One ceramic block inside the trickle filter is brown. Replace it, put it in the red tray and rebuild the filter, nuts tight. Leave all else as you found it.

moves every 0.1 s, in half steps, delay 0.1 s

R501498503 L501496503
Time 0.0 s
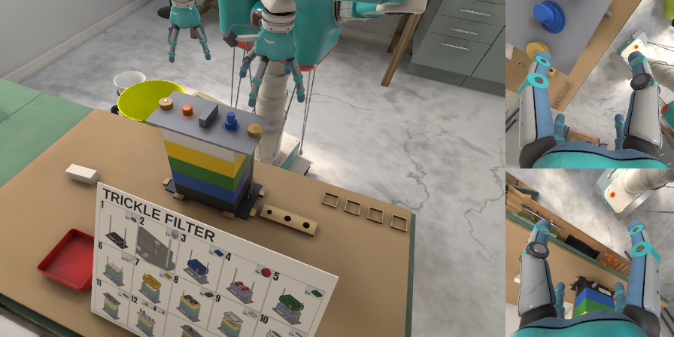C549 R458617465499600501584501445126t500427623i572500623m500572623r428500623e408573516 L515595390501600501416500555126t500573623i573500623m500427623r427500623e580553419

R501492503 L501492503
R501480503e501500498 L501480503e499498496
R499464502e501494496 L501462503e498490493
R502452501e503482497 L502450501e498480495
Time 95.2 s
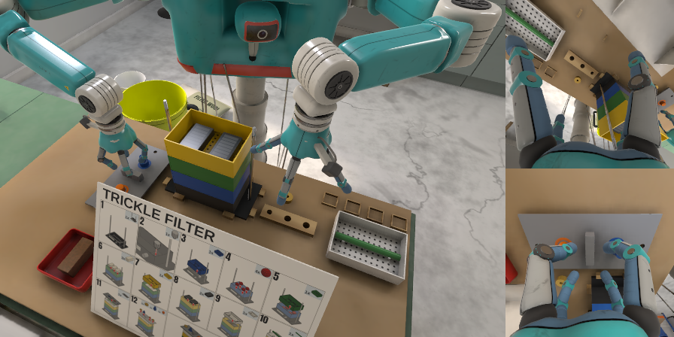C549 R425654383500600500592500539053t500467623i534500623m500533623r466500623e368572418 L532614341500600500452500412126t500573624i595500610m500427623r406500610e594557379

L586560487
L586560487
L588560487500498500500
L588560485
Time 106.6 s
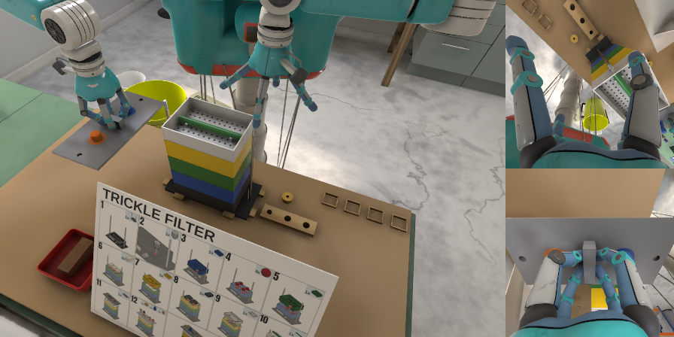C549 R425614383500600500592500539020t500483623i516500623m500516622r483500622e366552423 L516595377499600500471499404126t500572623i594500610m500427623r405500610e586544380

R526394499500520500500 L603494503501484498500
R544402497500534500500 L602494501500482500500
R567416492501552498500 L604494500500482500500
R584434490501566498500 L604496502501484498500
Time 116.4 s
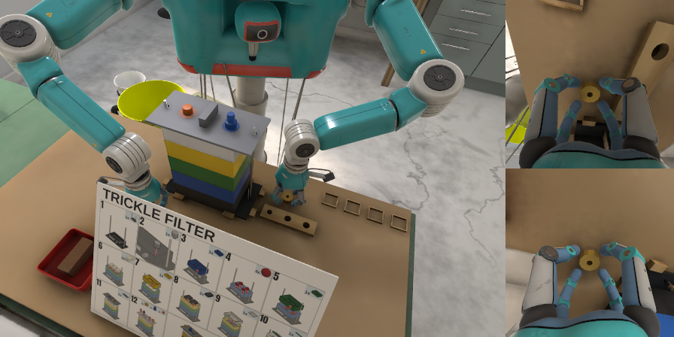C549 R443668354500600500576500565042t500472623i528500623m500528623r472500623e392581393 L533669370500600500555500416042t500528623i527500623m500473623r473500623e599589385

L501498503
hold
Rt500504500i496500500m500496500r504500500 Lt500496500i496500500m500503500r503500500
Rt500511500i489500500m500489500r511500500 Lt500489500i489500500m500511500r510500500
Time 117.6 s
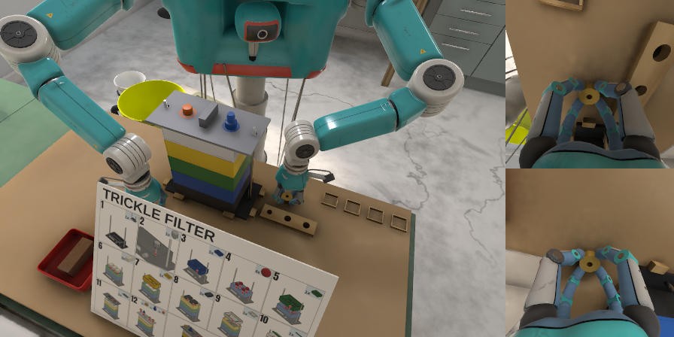C549 R443669354500600500576500565026t500480623i519500623m500520623r480500623e392581393 L533669370500600500555500416027t500519623i519500624m500479623r480500623e599589385

R502494501t500508496i488500494m500488495r512500495 L499494502t500493497i489500495m500510496r510500495
R502482501 L499480502t500495498i492500496m500507497r508500497
R501464503i489500495 L499460502
R499440502 L499436502
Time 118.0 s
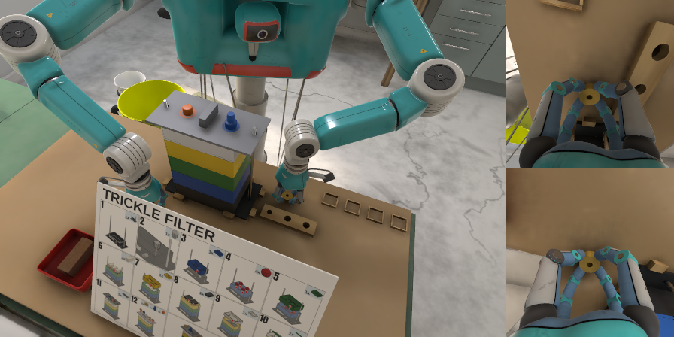C549 R443667354500600500576500566024t500482622i518500622m500519622r481500622e392581393 L533668370500600500555500416024t500518623i519500623m500480623r481500623e599588385

R499420502 L499412502
R499406502 L501398503
R501394503 L501388503
R501390503501498498500e482438508 L501384503
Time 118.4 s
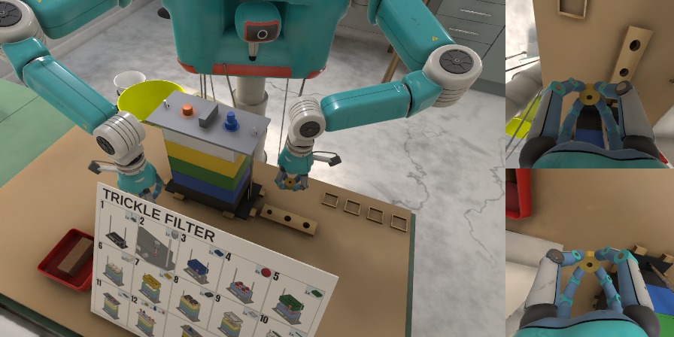C549 R443652354500600500576500565024t500482622i518500622m500519622r481500622e389572394 L533651370500600500555500416025t500518623i519500622m500480622r481500623e602579383

R499390504e486438508 L499386502e510430495
R499392504e491442507 L497388501t500494497i490501495m500509496r510501495e503458497
R502392505500496500500 L493388502500498500500t500495498i491501496m500508497r509501496e499436497
R505392510500488500500 L483390500500490500500i491501496r509501496
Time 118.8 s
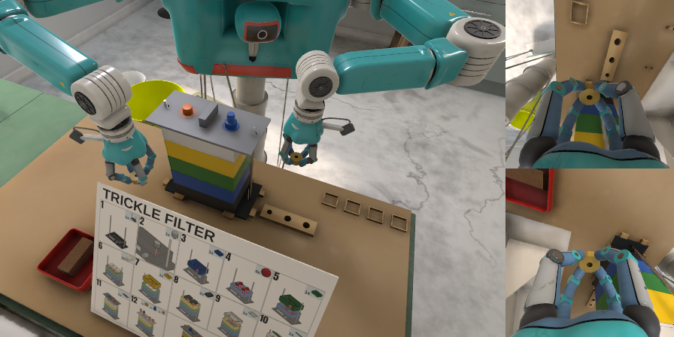C549 R443629354501600500575500566023t500482622i518500622m500518622r481500622e386559396 L533626370500600500555500416024t500518623i519500622m500480622r481500623e604566382

R506394519500474500500 L463394497500482500500i492501497m500507498r508501497
R509404535499454502500 L440412495502474501500i492501497r508501497
R517414547499434502500 L421428490502464501500
R520436556500420500500 L409450488500458500500
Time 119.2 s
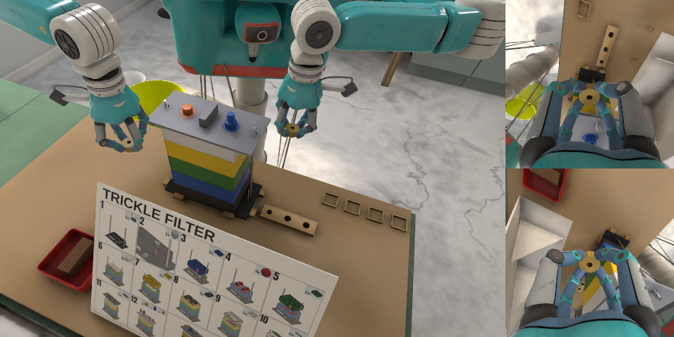C549 R445604360500600499555501583023t500482622i518500622m500518622r481500622e384547399 L523603368500600500568500426025t500518623i519500623m500480623r481500623e592550380

R520460561502412501500e495480509 L408470490500458500500
R520480563499410502500e498486506 L428486493500468500500
R524490562499408502500 L453494496499478502500
R524496564500408500500 L477498498499488502500i492501497m500507497r508501496
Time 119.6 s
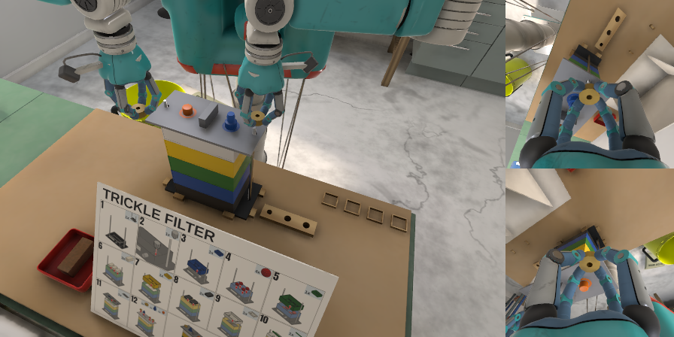C549 R450597372500600499492501600023t500482622i518500622m500518622r481500622e383544401 L505597366500600500585500447025t500518623i519500623m500480623r481500623e576547378

R522496561500410500500 Li492501497r508501496
R521498559500414500500 Li492501497r508501496
R521500554500422500500e506500494 Li492501496r508501496
R515498542500440500500 Li492501497r508501497
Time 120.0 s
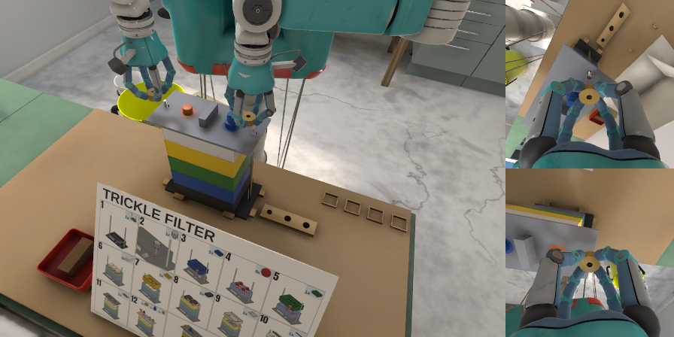C549 R455597385500600500433500574023t500482622i518500622m500518622r481500622e384545400 L504597366500600500587500450024t500518623i519500623m500480623r481500622e575547378

R509498527500460500500 Li492501497r508501497
R505498515502480501500 Li492502497r508502497
Li492502497r508502497
Li492502497r508502497
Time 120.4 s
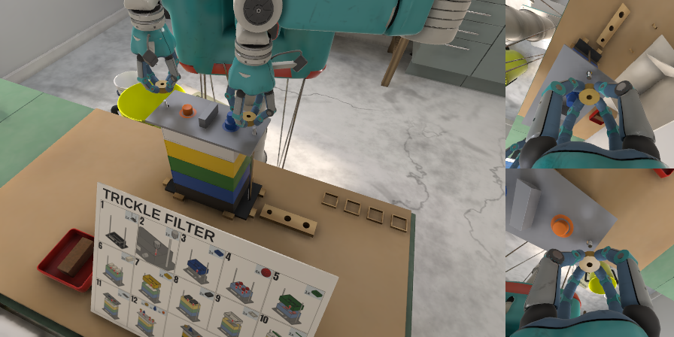C549 R457597390500600500416500554023t500482622i518500622m500518622r481500622e385545399 L504597366500600500587500450024t500518623i519500623m500480623r481500622e575547378

Li492502496r508502496
R500498500 L501498503i492502496r508502496
R500506489 L511504506i492502496r508502496
R501512481 L521512508i492502497r508502497
R501518485 L517518506i492502497r508502497
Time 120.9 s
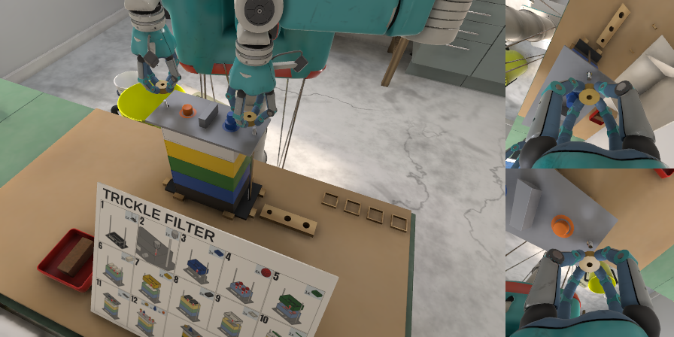C549 R456598388500600501416500555023t500482622i518500622m500518622r481500622e385546398 L505598366500600500587500450024t500518623i519500622m500480623r481500622e578547378

R502522494 L509520505i492502497r508502497
R500518500498500499500 L501518503i492502497r508502497
R500512500 L499514502i492502497r508502497
R499506502 Li492502497r508502497
